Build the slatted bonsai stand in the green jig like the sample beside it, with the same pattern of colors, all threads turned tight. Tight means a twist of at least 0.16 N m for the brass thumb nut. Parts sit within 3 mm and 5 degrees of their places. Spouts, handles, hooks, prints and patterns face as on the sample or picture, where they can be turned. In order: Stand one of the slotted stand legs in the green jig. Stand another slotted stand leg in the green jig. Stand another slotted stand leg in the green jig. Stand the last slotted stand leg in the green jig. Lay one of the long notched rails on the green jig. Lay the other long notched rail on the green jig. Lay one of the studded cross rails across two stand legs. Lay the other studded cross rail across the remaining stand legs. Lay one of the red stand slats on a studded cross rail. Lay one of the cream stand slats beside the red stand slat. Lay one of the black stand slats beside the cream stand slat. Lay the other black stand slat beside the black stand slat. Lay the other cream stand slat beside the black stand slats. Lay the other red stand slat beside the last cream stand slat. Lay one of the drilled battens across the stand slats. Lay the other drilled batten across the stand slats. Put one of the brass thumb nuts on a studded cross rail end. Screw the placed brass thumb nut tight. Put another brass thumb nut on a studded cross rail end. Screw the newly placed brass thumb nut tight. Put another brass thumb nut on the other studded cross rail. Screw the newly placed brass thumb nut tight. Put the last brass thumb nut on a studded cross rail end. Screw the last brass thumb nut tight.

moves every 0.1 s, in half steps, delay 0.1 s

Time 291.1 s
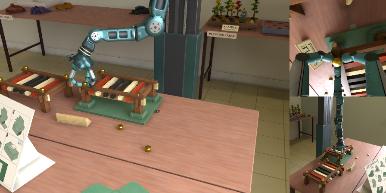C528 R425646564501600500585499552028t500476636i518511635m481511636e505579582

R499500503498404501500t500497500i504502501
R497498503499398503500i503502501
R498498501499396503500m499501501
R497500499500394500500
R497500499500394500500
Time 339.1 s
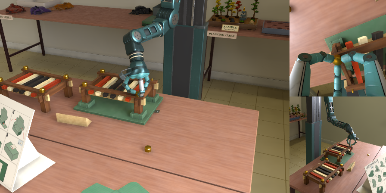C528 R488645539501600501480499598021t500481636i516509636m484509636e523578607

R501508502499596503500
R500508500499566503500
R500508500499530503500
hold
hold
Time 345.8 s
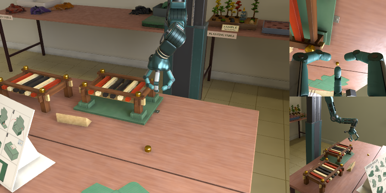C528 R509637532495598482582494443038t500472636i524514636m476514636e534576598

R511500494521426499500
R513500496513424500500
R512500498508422499500
R512500498504422499500
R512504498500422500500
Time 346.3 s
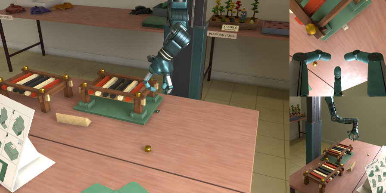C528 R513638531500600501599500517038t500472636i524514636m476514636e535577601

R511510496500422500500
R513518496500422500500
R513534496497422499500
R512552498497426499500
R508570499500442500500
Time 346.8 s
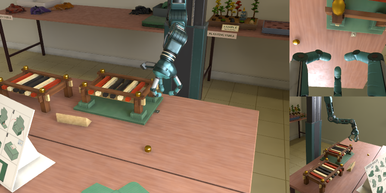C528 R516642530500600501567500574038t500472636i524514636m476514636e535579608

R506582498500460500500
R501570497497478499500
R500550500497492499500
R501526502500498500500
hold
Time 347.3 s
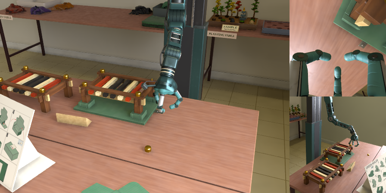C528 R518660530500600500539500592038t500472636i524514636m476514636e534579607

hold
B501500500
B508500500
B520500500
B534500500
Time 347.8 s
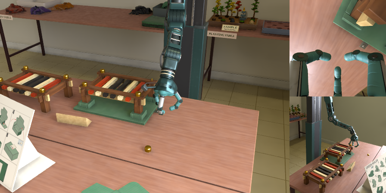C528 R517660529500600500539500592038t500472636i524514636m476514636e533579603

B546500500
B555500500
B560500500
B560500501
B557500501
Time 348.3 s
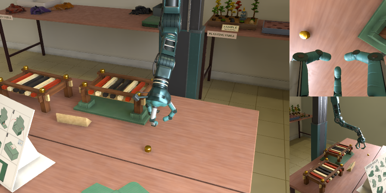C528 R508661505500600500539500592038t500472636i524514636m476514636e525579582

B551500500
B541500500
B528500500
B513500500
R504496505
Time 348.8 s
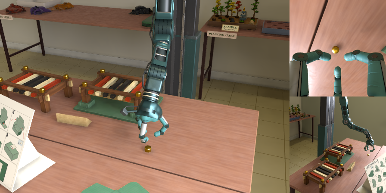C528 R499661480500600501539499592038t500472636i524514636m476514636e515579558

hold
hold
hold
hold
hold
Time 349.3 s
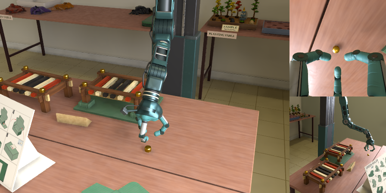C528 R500661482500600500539500592038t500472636i524514636m476514636e515579558

hold
hold
hold
R497510497
R496520493
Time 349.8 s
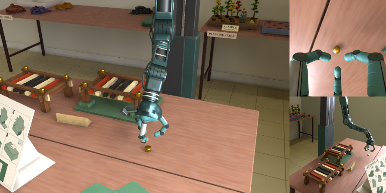C528 R499661481500600500539500592038t500472636i524514636m476514636e515579557

hold
R499504498498500501500
hold
hold
R498518501
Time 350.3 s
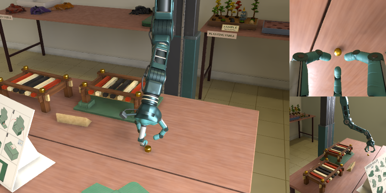C528 R499664480500600500539500592038t500472636i524514636m476514636e515578556

R497536499
R497546499
R497546499
R500538500
R500524500
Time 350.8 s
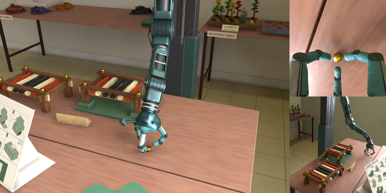C528 R498674480500600500539500592038t500472636i524514636m476514636e514576548

R501512502
hold
hold
hold
Rt500506500i496497500m505497500
Rt500511500i491495500m509495500
